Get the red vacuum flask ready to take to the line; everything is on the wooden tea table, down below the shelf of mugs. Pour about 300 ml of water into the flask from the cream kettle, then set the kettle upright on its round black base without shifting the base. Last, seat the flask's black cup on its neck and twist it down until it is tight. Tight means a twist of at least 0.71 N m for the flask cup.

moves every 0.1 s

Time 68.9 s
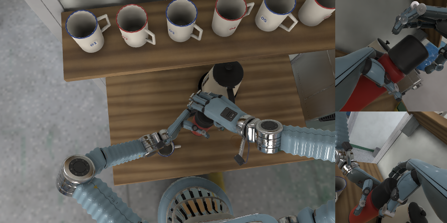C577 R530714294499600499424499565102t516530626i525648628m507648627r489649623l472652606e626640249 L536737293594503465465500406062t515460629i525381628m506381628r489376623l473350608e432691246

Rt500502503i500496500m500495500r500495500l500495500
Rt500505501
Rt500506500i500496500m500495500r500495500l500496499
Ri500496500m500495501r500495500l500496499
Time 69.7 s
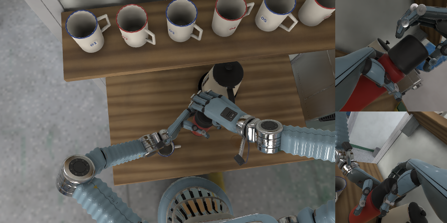C577 R530714294499600499424499565085t516536627i525638628m506637627r489637622l472639606e626640249 L536737293594503465465500406062t515460629i525381628m506380628r489376623l473350608e432691246

Rt500505501i500495500m500495500r500495500l500496500 Lt502487501
Rt500499500i500495500m500495500r500495500l500496500
Ri500495500m500499500r500495500l500496500
Ri500495500m500501500r500495500l500496500
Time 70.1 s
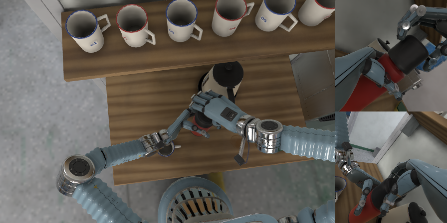C577 R530714294499600499424499565080t516536627i525632627m506633627r489631622l473634607e626640249 L536737293594503465465500406061t516459630i525381628m506381628r489376623l473350608e432692246

Ri500495500m500501500r500495500l500496500
Rt500497499i501500500r500498500
Rt500504501i500496500m500497500
Rt501513502i499491500m500494500r500498500
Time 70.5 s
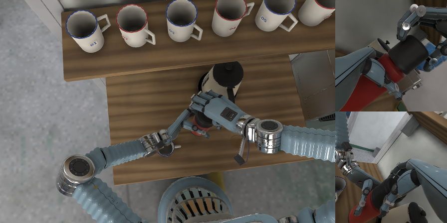C577 R530714294499600499424499565078t516536627i525628627m506633627r489627622l472630607e626640249 L536737293594503465465500406061t516459630i525381628m506381628r489376622l473350608e432692246

Rt501519503i499487500m500492500r500496500
Ri499487500
Rt500514501i499486500m500492500r500495500l500498500
hold
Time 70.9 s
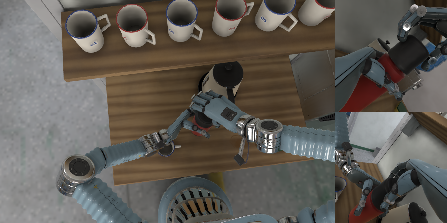C577 R530714294499600499424499565072t516541629i525628627m506631627r489627622l472629607e626640249 L536738293594503465465501406061t516459630i525381628m506381628r489376623l473350608e432692246

hold
hold
hold
hold
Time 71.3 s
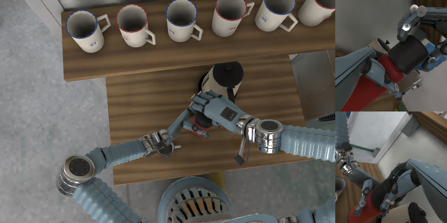C577 R530714294499600500424499565072t516541628i525627628m506631628r489626623l472628606e626640249 L536737293594503465465500406061t516459630i525381628m506381628r489376623l473350608e432692246

hold
hold
hold
hold
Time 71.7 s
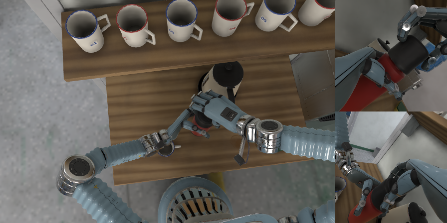C577 R530714294499600500424499565072t516541628i525627628m506631628r489626623l472628607e626640249 L536737293594503465465500406061t516459630i525381628m506381628r489376623l473350608e432692246

R500500499500508499500 L500498500501496501500
R500501499500523499500 L500498500501488501500e497509495
R498501499500533500500 L500498500500482500500
R498500499500535500500e455480511 L499498500500481500500
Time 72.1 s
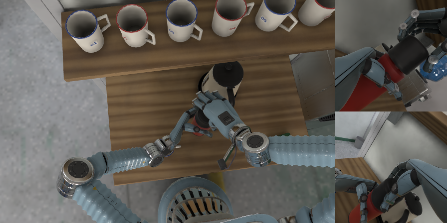C577 R530714295498600500452499588072t516541628i525628628m506631628r489626622l472628607e620637252 L537737294599503484484501401061t516459630i525381628m506381628r489376622l473350608e431695244

R498501499500536499500 L500498500500482501500
R499501499500536498500 L500498501500481501500
R499501499500536498500 L500498501500481501500e513513512
R499501500500536499500 L501499501500482501500
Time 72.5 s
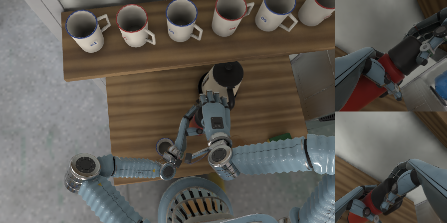C577 R530714295499600501498499600072t516541628i525628628m506631628r489626622l472628607e595629255 L537737295599504510510501401061t516459630i525382628m506381628r489376622l473350608e434701247

R499501500499536499500e443494498 L501499501500482500500
R500501500499535499500 L501499501500482500500
R500500499500535499500 L501498501500482500500
R500500499500536499500 L502498502500482500500
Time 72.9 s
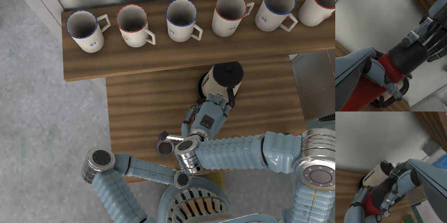C577 R529715296500600501556499583072t516541628i525628628m506632628r489627623l472628607e573629255 L536737297591505541541501409061t516459630i525382628m506381628r489376622l473350608e443712253

R500501498500528499500 L502498501500486500500
hold
R500499497500503500500 L502498501499499500500
hold
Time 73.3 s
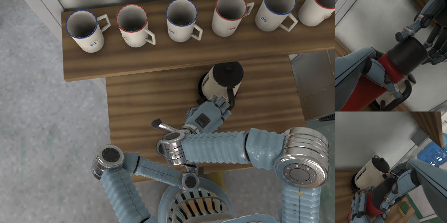C577 R529715296501600501570498571072t516541628i525628628m506632628r489627623l472628607e565631256 L536738298587505550550502413061t515459630i525382628m506381628r489376622l473350608e449718255

R500500498499500500500
hold
hold
R500499498499505500500
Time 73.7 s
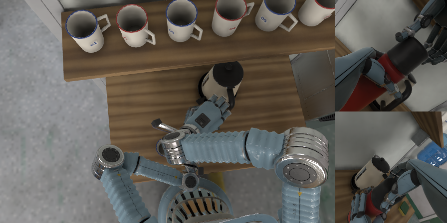C577 R529715296501600501570498571072t516541628i525628628m506632628r489627623l472628607e565631256 L536738298587505550550502413061t515459630i525382628m506381628r489376622l473350608e449718255

R500499498499510500500
R500500498500512500500t499512501
R500500498500512500500
R500500498499511500500e489504500
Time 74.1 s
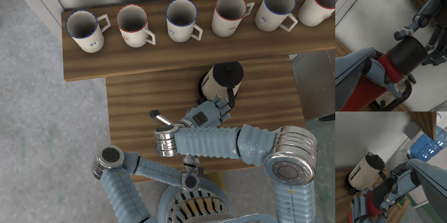C577 R530715296502600501582498557071t516542629i525628628m506632628r489627623l472628607e561634257 L536738298587505550550502413061t515459630i525382628m506381628r489376622l473350608e449718255

R500500498499511500500
R500499498500512500500
R500500498500512500500
R500500498499512500500
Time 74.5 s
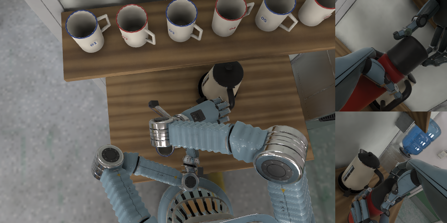C577 R530715297502600501590498543071t514542629i526628628m507632628r489627623l472628607e557636258 L536738298587505549549502413061t515459630i525382628m506381628r489376623l473350608e449717255

R501500497499512500500
R501500497500512500500
R500499497500512500500
R500500497499513500500
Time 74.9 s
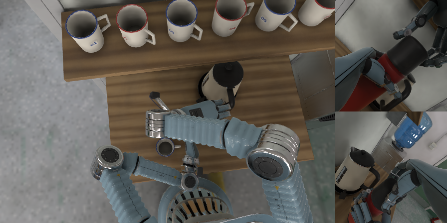C577 R530715297502600501595497530071t513542629i526627628m507632628r489627623l472628607e554639259 L536738298587504549549502413061t515459630i525382628m506381628r489376623l473350608e448717255

R500500498499514501500 L501498501499499500500
R501500498499514500500t503511501
R501500498499513500500
R501499498499510500500 Lt503488501r499504500
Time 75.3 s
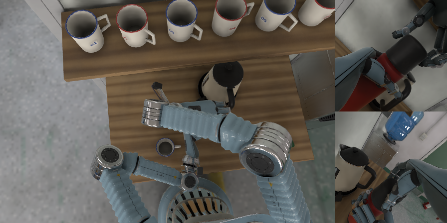C577 R530715297502600500599498512071t513541628i526627628m507631628r489627623l472628607e552643261 L536738298588505548548502412058t516458630i525385628m506384628r489378623l473349607e448717255

R501499498499507500500t505512501
R501500497500506500500
R501500498500507500500 Lt501490500r500504499l500503502
R501499498499507500500
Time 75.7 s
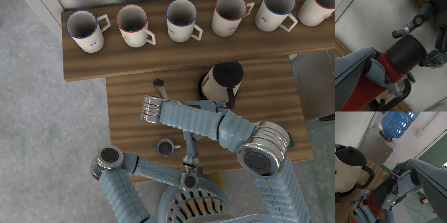C577 R530715297502600500600498507072t513541628i526626628m507631628r489627622l472628607e551644262 L536738297588505548548502412054t517456630i525386627m506385627r488380623l473349607e448717255

R501500498499507500500
R501500498499507500500
R501500498499507500500
R501499498500507500500t505512501
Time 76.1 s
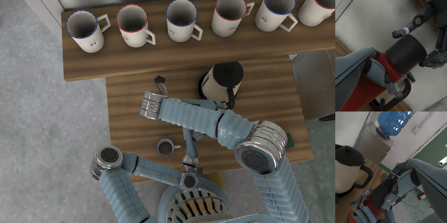C577 R530715297502600500600498500072t513541628i527626628m507631628r489627622l472628607e550645262 L536738297588505547547501412056t517458630i525386627m506385627r489380623l473350607e448716255

R501499498500507500500
R501499498499507500500
R501500498499507501500
R501500498499510501500t506513501i497488499 Lt500488500r500504499
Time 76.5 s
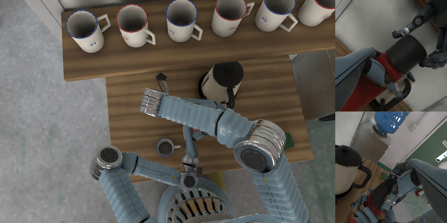C577 R530715297502600500600498496072t513540628i527626628m507631628r489626622l472628607e550646263 L536738297588505547547501412056t517458630i524386627m506386627r489380623l473350607e448716255

R501499498499513500500e495508502
R501499498499512500500
R500499498500510500500t507513501m498492499r500495501
R500500499500499500500 L501499499500500501500
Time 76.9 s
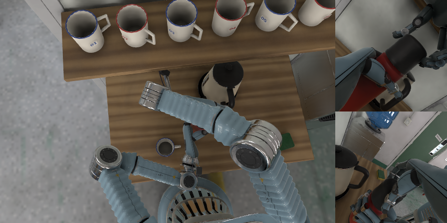C577 R530715297503600500599497486073t514540628i527626628m507631628r489627623l472628607e548648263 L536738297589505546546501411057t517459630i524386627m506385627r489380623l473350607e447716255

R501500499 L501499499
hold
L500498500500496500500
L500498500t499488500i499511498l501503502
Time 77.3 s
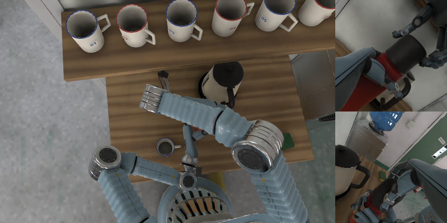C577 R530715297502600500599498490073t516540628i526627628m506631628r489626623l472628607e549647263 L537738297589506545545501411057t517459630i524385627m506385627r488380623l472350607e447716255

Rt504510502i498489500m500494500r500497500
Rt501504501i499496500m500498500r500499500 L500498500500496500500
Rt500499500i500501500m500501500r500501500l500501500
Rt501497499i500503500m500503500r500503500l500503500
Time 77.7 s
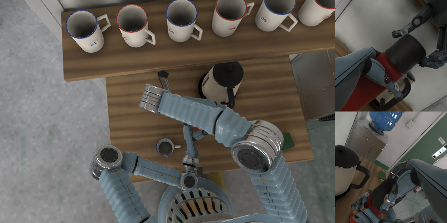C577 R530715297502600500599498489076t515538628i526628628m506632628r488627623l472629607e549647263 L537738297588506547547501412058t517460629i524385627m506385627r488379623l473351608e448716255

Rt501496499i500505500m500505500r500505500l500506500 L500498500500498500500
Rt501491501i499519499m500519500r500521500l500519500 L500498499
Rt501482497i499525498m500518499r500520499l500522498
Rt500482496i499517499l500514499
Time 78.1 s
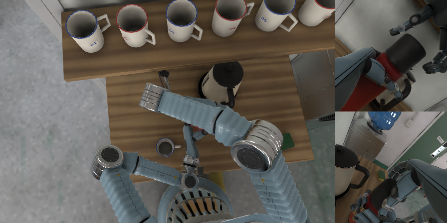C577 R530715297502600500599498488108t517524627i526651627m506651628r488647623l472652605e549648263 L536738297588505548548501412059t517460629i524384627m506384627r488379623l473351608e448717255

Rt500493498r500508499l500505498
Rt500504501m500501500 L500499499500501500500
Rl500501499 Lt498487501i500513498r501504499
Rl501499501 L500499500500501501500
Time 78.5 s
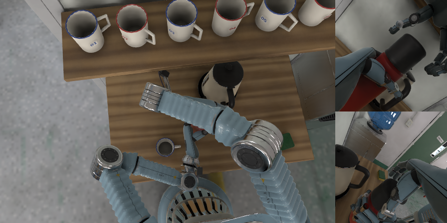C577 R530715297502600500599498487108t517524627i525653627m506652627r488653622l472654604e549648263 L536738297588505547547501412057t516458630i524385627m506384627r489379623l473351608e448717255

Rt500502500 L500498500
Rl500500501
Rl500501499
Rl500501499
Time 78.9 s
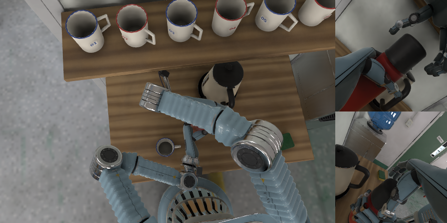C577 R530715297502600500599498487108t517526627i525653627m506652627r488653622l472653606e549648263 L536738297588505547547501412056t516457630i524385627m506384627r489379623l473351608e448716255

hold
hold
R500499499
R500495499500497500500
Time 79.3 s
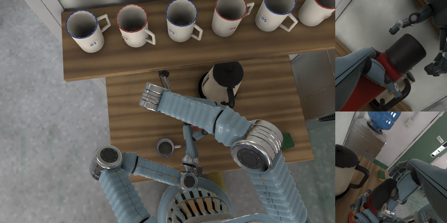C577 R530715297502600500599498488108t517526627i525653627m506652627r488653622l473651607e549648263 L536738297588505547547501412056t516457630i524385627m506384627r489379623l473351608e448716255

R500491498500493500500e500488491
R500486498500489500500e500480483
R501481497500485500500
R502480497500483500500
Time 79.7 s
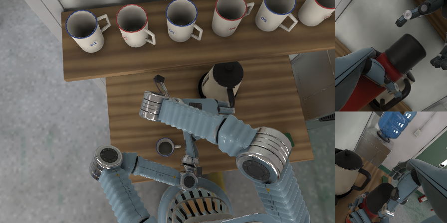C577 R530709296502600500600498504108t517526627i525653627m506652627r488653622l473651607e550641258 L536738297588505547547501412056t516457630i524385627m506384627r489379623l473351608e448716255

R503481498501483500500 L500499500
R511486500501484498500 L493499505e496488501
R520492501501484497500 L483499513e489475500
R527497503502484497500 L472498523499501501500e479468492
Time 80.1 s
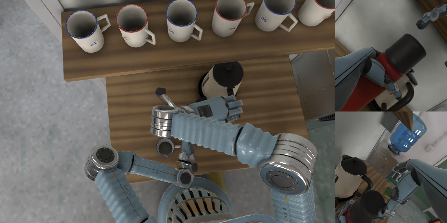C577 R537703297505600502594495533108t517526627i525653627m506652627r488653622l473651607e558631253 L531738302588505546546501411056t516457630i524385627m506385627r489379623l473351608e446712255

R530498504502484496500 L464499529499501501500e471469484
R531499504502484496500e533488497 L459499531500501501500e472473480
R531499503503485496500e535490497 L458499532e476476480
R532499503503485496500e534491495 L458498533500500501500e481479482
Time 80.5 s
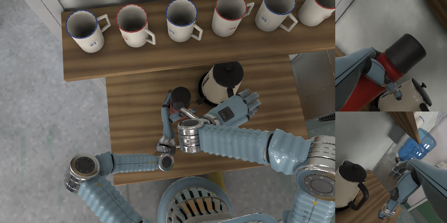C577 R551703299509599508583488555108t517526627i525653627m506652627r488653622l473651607e573625251 L514738316589505545545501410056t516457630i524385627m506385627r489379623l473351608e434700247

R531499503502485496500e537494497 L459499532499500500500e485483484
R526499503502488496500e532498499 L464506528e489495487
R519500502501491497500 L471514523499500501500
R510500500 L482517513
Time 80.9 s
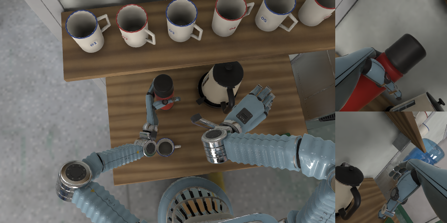C577 R561703301512599512571483568108t517526627i525653627m506652627r488653622l473651607e587624250 L500743328590504543543500410056t516457630i524385627m506384627r489379623l473351607e429698242

R503499499 L493514504500499501500
R500499499501500500500 L500511499
L501507499
L500503500
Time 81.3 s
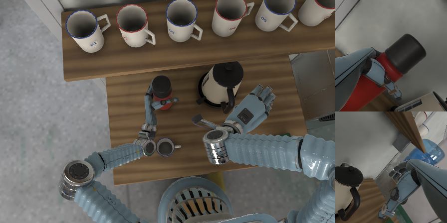C577 R561703301512598513571483568108t517526627i525653627m506652627r488653622l473651607e588624249 L499748328590504544544500410056t516457630i524385627m506384627r489379623l473351607e430702242

hold
L500498499
hold
hold
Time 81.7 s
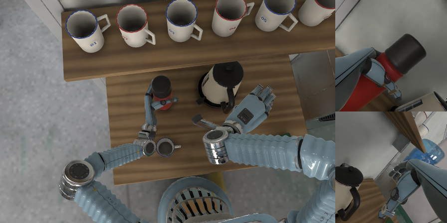C577 R561703301512598513571483568108t517526627i525653627m506652627r488653622l473651607e588624249 L499748328590505544544500410056t516457630i524385627m506384627r489379623l473351607e430702242

L500499500
L500500500t500490500r500504498l501504502
L500501499
L500502499
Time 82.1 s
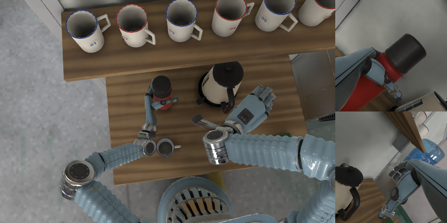C577 R561703300512598513571483568108t517526627i525653627m506652627r488653622l473651607e588624249 L499748328590505544544500410057t516459630i525385627m506384627r489379622l473353608e430702242

hold
hold
L500499500
hold
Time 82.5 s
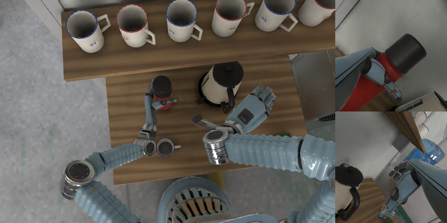C577 R561703301512598513571483568108t517526627i525653627m506652627r488653622l473651607e588624249 L499748328590505544544500410057t516459630i525385627m506384627r489379622l474353608e430702242

hold
hold
Li499512499l499501500
hold
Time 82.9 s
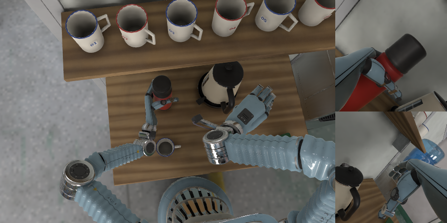C577 R561703301512598513571483568108t517526627i525653627m506652627r488653622l473651607e588624249 L499748328590505544544500410057t516459630i525385627m506384627r489379622l473354608e430702242

hold
hold
hold
Lt500494501i500506500m500504499r500502499
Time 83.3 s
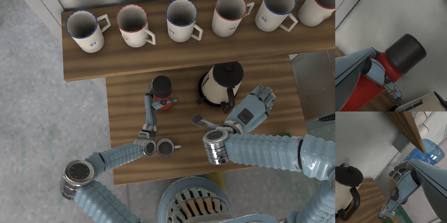C577 R561703301512598513571483568108t517526627i525653627m506652627r488653622l473651607e588624249 L499748328590505544544500410057t516458630i524385627m506384627r489378622l473354608e430702242

Lt501500500i500501500m500501500r500501500
Lt500501500i500498500m500498500r500498500l500499501
Lt500504498i500496500m500496500r500495500l500497500
Lt500509499i500484500m500483500r500491500l499491495
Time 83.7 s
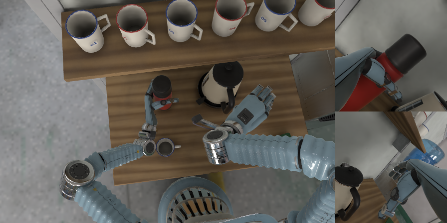C577 R561703301512598513571483568108t517526627i525653627m506652627r488653622l473651607e588624249 L499748328590505544544501410066t516463629i525380627m506381628r489375623l472349607e430702242

Lt500516497i500462498m500462499r500469499l501497498
Lt500514497m500472499r500473499l501498499
Lt500515495i500484499m500480498r500485498l500498498
Lt500504499i500496500m500494499r500494499
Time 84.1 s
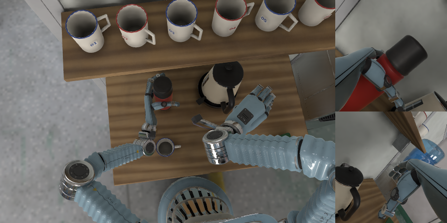C577 R561703301512598513571483568108t517526627i525653627m506652627r488653622l473651607e588624250 L499748328590505544544500410108t516481625i525346627m506346627r489348622l473345603e430702242

Lt500499501i500499501
hold
Lt500498500l500501501
hold
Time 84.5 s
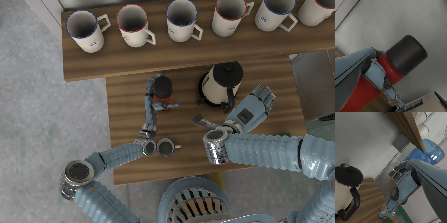C577 R561703301512598513571483568108t517526627i525653627m506652627r488653622l473651607e588624250 L499748328590505544544500410108t516477626i525345627m506345627r489344622l472344603e430702242

hold
hold
hold
hold
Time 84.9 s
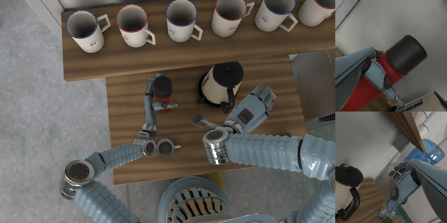C577 R561703300512598513571483568108t517526627i525653627m506652627r488653622l473651607e588624249 L499748328590505544544500410108t517476626i525345627m506345627r489344622l472344603e430702242

hold
hold
hold
hold
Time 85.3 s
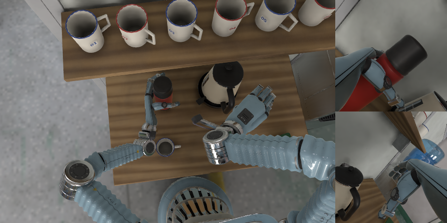C577 R561703300512598513571483568108t517526627i525653627m506652627r488653622l473651607e588624249 L499748328590505544544500410108t517476626i525345627m506345627r489344622l472344603e430702242

hold
L497501498
L490502494501500499500
L481501490
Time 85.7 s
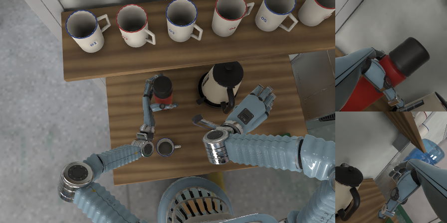C577 R561703301512598513571483568108t517526627i525653627m506652627r488653622l473651607e588624249 L496749326590504544544501410108t517476626i525345627m506345627r489344622l472344603e429702241

L474499487500500500500
L469497484
L467493483
L466490483
